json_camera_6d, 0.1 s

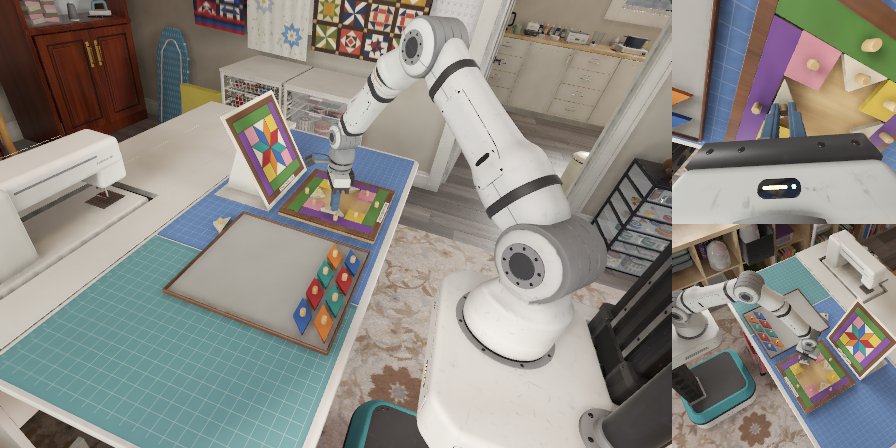R -5 -59 1110, -12 79 60, -17 -61 77, 12. Base. Camera 662, 12 -80 -59
{"arm": {"position": [-0.005, -0.059, 1.110], "rotation": [-0.977, 0.010, -0.212, -0.174, -0.608, 0.775], "gripper": 0.012}, "base": [0.000, 0.000, 0.000]}

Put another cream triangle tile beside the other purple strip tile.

{"arm": {"position": [-0.006, -0.056, 1.111], "rotation": [-0.978, 0.009, -0.210, -0.172, -0.608, 0.775], "gripper": 0.000}, "base": [0.000, 0.000, 0.000]}
